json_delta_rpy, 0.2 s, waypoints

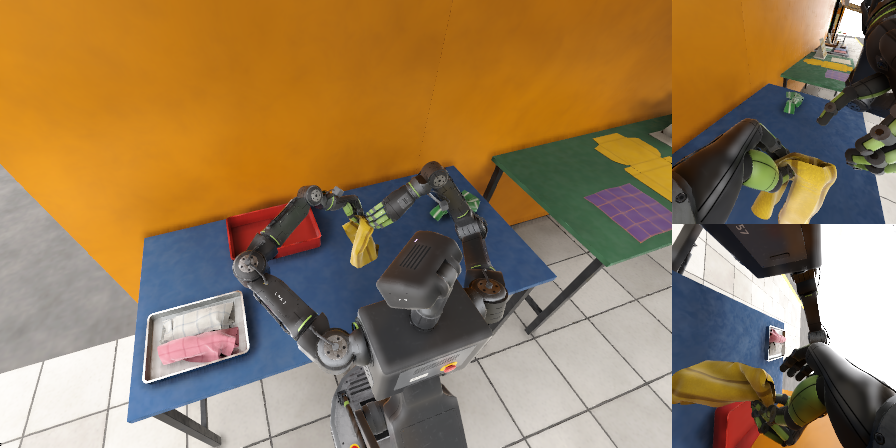R 404 -54 1131, 50 45 -74, -66 75 2, 52, tips 15 13 125, 21 81 125, 4 80 125, -13 81 122, -27 83 109. L 463 -18 1070, -50 -42 -76, -65 76 1, 0, tips 16 -35 125, 21 -49 125, 6 -47 126, -12 -47 122, -28 -49 109. Base. Camera -243 296 1909, 64 -20 -74, -31 -95 -2

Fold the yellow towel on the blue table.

{"right": {"position": {"x": -9.3, "y": -8.2, "z": 14.0}, "rotation": {"roll": 0.0, "pitch": 0.1, "yaw": 0.0}, "thumb": {"thumb_x": -0.2, "thumb_y": -0.5, "thumb_z": 0.1}, "index": {"index_x": -0.5, "index_y": 0.6, "index_z": -0.5}, "middle": {"middle_x": -0.1, "middle_y": -0.1, "middle_z": 0.2}, "ring": {"ring_x": 0.0, "ring_y": 0.1, "ring_z": 0.0}, "little": {"little_x": 0.1, "little_y": 0.1, "little_z": 0.0}}, "left": {"position": {"x": 0.1, "y": 0.1, "z": 0.0}, "thumb": {"thumb_x": 3.9, "thumb_y": -35.4, "thumb_z": -17.7}, "index": {"index_x": -2.8, "index_y": 19.9, "index_z": -9.8}, "middle": {"middle_x": -0.5, "middle_y": 10.3, "middle_z": -5.8}, "ring": {"ring_x": 0.0, "ring_y": 0.1, "ring_z": 0.0}, "little": {"little_x": 0.1, "little_y": 0.0, "little_z": 0.0}}, "base": {"forward": 0.1, "left": -0.2, "turn_left": 0.0}}
